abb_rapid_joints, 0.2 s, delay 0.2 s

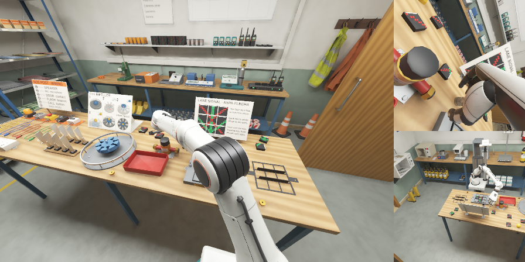R joints -46 35 73 -68 77 32, 641 376 86, 2 -43 -90, 100 4 0, 47, tips 21 19 176, 21 114 178, 9 61 105, -14 57 94, -31 55 85. Torso joints 453. Base. Camera 26 178 655, 79 18 -59, 23 -97 0
MoveAbsJ [-46.0,35.5,73.5,-68.4,76.5,32.1], vmax, fine, tool0;
g_MoveTo 47.2;
Set_thumb [21.4,19.1,176.5];
Set_index [21.5,113.8,177.7];
Set_middle [9.1,61.4,105.3];
Set_ring [-14.0,57.5,93.8];
Set_little [-30.6,55.3,84.6];
Set_torso [453.5];
Set_base [0.0,0.0,0.0];

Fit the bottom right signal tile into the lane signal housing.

MoveAbsJ [-43.4,49.7,51.2,-63.6,76.5,25.5], vmax, fine, tool0;
g_MoveTo 47.0;
Set_thumb [21.5,18.8,176.5];
Set_index [21.5,114.0,177.7];
Set_middle [9.1,61.8,104.9];
Set_ring [-14.0,57.6,93.4];
Set_little [-30.4,55.3,84.4];
Set_base [0.2,0.1,0.0];
